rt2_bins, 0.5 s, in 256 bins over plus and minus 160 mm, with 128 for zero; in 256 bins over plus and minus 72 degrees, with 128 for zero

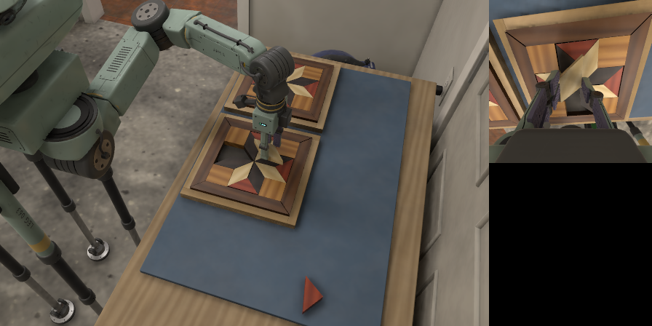R 587 218 91, 1 1 -100, -11 -99 -1, 38. Base. Camera 735 -426 878, -19 58 -79, 95 31 0

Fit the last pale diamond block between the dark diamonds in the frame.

0 72 131 121 128 128 137 181 128 128 128
